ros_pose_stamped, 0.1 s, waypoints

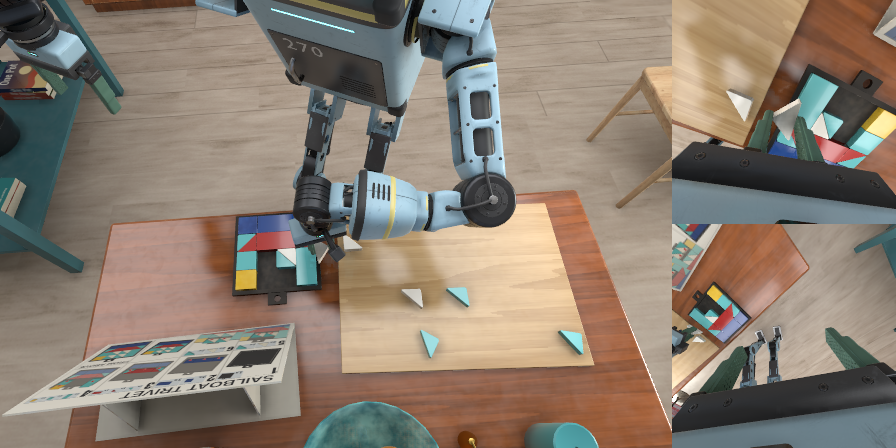R 461 -294 408, 0 0 -100, 0 -100 0, 110. L 435 128 80, 0 1 -100, 64 -77 -1, 30. Camera 748 328 918, -40 -20 -89, -41 91 -2
right_pose: {position: {x: 0.4612, y: -0.2936, z: 0.4076}, orientation: {x: -1.000, y: 0.000, z: 0.000, w: 0.000}}
right_gripper: {position: 0.1100}
left_pose: {position: {x: 0.4347, y: 0.1284, z: 0.0798}, orientation: {x: -0.941, y: -0.339, z: 0.000, w: 0.006}}
left_gripper: {position: 0.0304}

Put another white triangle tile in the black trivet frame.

right_pose: {position: {x: 0.4611, y: -0.2934, z: 0.4078}, orientation: {x: -1.000, y: -0.001, z: 0.000, w: 0.001}}
left_pose: {position: {x: 0.4701, y: 0.0404, z: 0.0771}, orientation: {x: -0.862, y: -0.508, z: -0.003, w: 0.005}}
left_gripper: {position: 0.0255}
